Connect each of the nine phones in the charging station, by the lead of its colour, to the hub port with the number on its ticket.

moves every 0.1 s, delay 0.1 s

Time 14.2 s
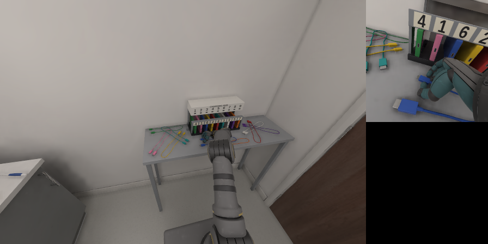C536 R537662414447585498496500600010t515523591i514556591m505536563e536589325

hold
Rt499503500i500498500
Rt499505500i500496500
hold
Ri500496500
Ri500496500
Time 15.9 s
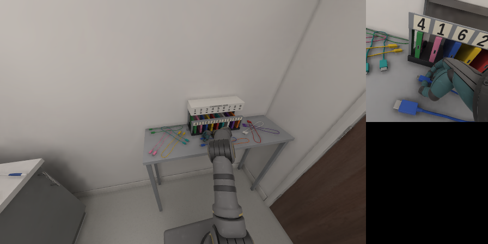C536 R537658414447585498497500600002t515528590i515550591m505536557e536588324

R504480500m500500497
R503487500
Rt500505498m500501498
hold
hold
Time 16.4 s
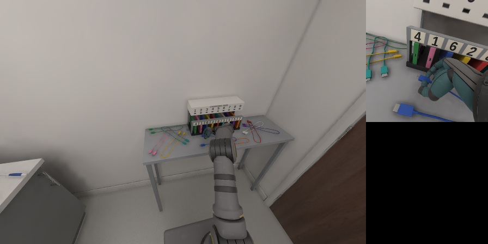C536 R538653414447585498497500600003t515528590i515549591m505537554e537586323

hold
R501498496498502502500t501506498i501494497
R502497491494505504500t501507498i501493497
R503495482488509508500t501507497
R504493476483513511500t501508497i501492496m500501499
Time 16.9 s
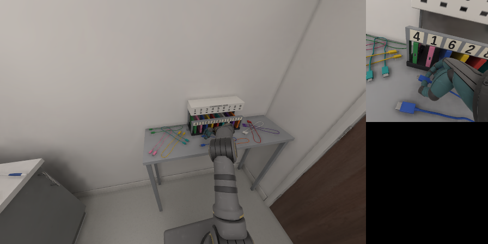C536 R538652412443582496501506600003t515528590i515549592m505537553e536584322

R505492470479516514500
R506491467478518515500
R506492467478518516500
R505492469479516515500t501509496i502491495
R504494476483512512500t501508496i502492496
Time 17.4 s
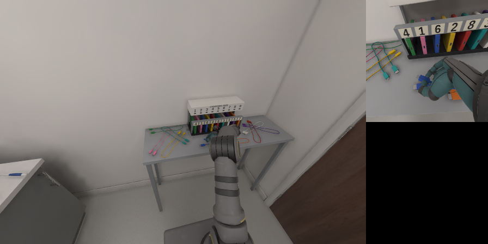C536 R540648398424564489521539589003t515528590i515549592m505538553e536576317

R503496483488509508500
R501498491i501492496
R500499496497502502500
hold
hold
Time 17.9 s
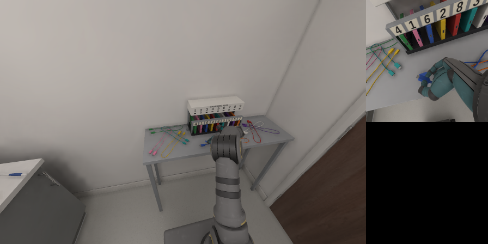C536 R540647393419557489525551582003t515528590i515549592m505538553e536575316

hold
B504497500
B513490500
B526480500
B535473501
B535472501
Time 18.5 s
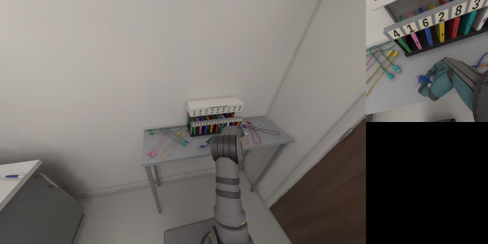C536 R541647394419557489525551583003t516528590i515549592m505538553e537575319

B527479500
B513490500
hold
hold
hold
